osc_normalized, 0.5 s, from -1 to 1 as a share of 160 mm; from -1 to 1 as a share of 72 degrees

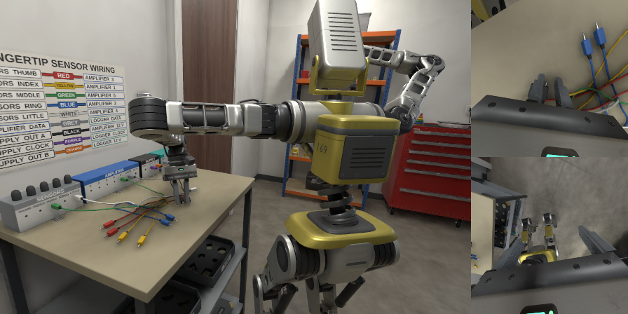R 290 -180 352, 0 0 -100, 0 -100 0, 110. L 167 446 21, -30 -8 -95, -25 97 0, 22. Base. Camera -596 425 388, 94 -20 -27, -20 -98 4

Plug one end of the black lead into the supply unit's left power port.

[0.000, 0.000, 0.000, 0.000, 0.000, 0.000, -1.00, 0.040, -0.036, -0.022, 0.000, 0.000, 0.000, 0.60, 0.000, 0.000, 0.000]
